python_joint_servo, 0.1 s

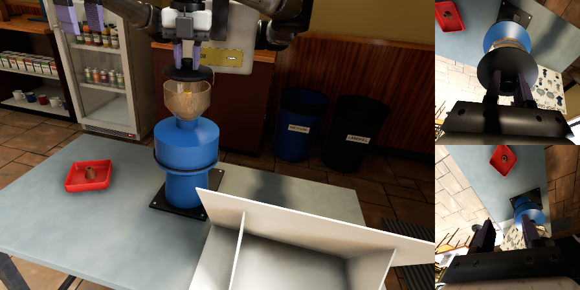R joints 120 35 -102 70 111 -104 -30, 595 -270 459, 0 0 -100, -91 41 0, 50. L joints 108 -1 -89 55 104 -101 57, 592 -54 401, 0 0 -100, 1 100 0, 27. Torso joints 248. Camera 1156 25 552, -84 0 -54, -4 100 6
right.servo_j([2.099, 0.617, -1.776, 1.228, 1.943, -1.813, -0.532])
right.gripper.move(0.050)
left.servo_j([1.888, -0.014, -1.546, 0.960, 1.819, -1.767, 0.993])
left.gripper.move(0.027)
torso.move(0.248)

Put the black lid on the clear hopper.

left.servo_j([1.864, -0.004, -1.549, 0.990, 1.805, -1.740, 1.015])
left.gripper.move(0.019)
